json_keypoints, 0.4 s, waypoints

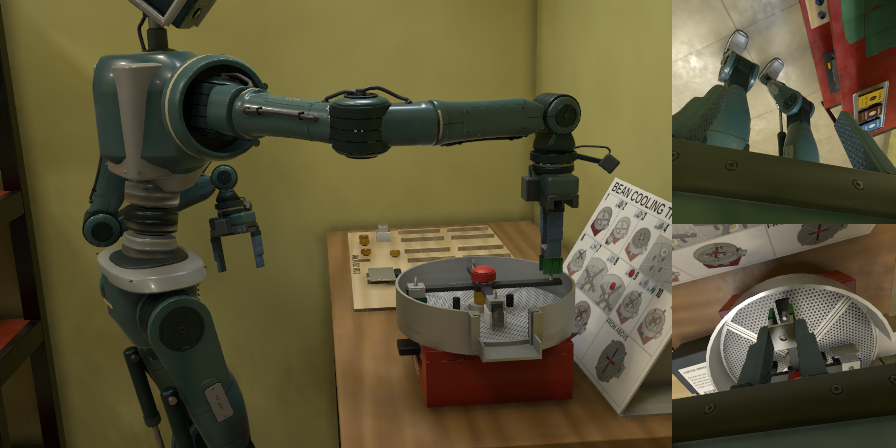R 421 -626 211, -1 0 -100, -50 -87 1, 23. L 227 156 37, 0 -24 -97, 44 -87 22, 110. Base. Camera -457 -1440 549, 50 83 -24, 85 -52 -5
{"right": {"points": [422.6, -626.2, 331.0, 431.9, -608.0, 210.8, 410.7, -644.9, 211.2]}, "left": {"points": [227.0, 184.5, 153.3, 255.7, 99.2, 50.7, 198.7, 212.6, 22.7]}, "base": [0.0, 0.0, 0.000]}

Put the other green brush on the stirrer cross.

{"right": {"points": [422.8, -626.5, 320.8, 429.0, -613.4, 200.6, 413.8, -640.0, 200.9]}}
